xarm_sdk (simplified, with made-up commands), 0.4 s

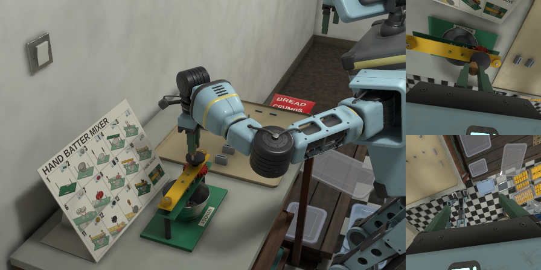R 383 -347 346, 0 0 -100, 0 -100 0, 110. L 492 442 215, 0 0 -100, 15 -99 0, 20. Base. Camera -191 1535 1067, 43 -73 -53, -86 -52 1
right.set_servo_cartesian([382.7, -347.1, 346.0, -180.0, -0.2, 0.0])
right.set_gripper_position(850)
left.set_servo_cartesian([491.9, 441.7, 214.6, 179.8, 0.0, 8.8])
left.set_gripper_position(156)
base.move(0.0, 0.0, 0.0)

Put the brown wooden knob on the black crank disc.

right.set_servo_cartesian([382.7, -347.1, 346.0, -180.0, -0.1, 0.0])
left.set_servo_cartesian([492.3, 441.1, 208.9, 179.8, 0.0, 8.8])
left.set_gripper_position(80)
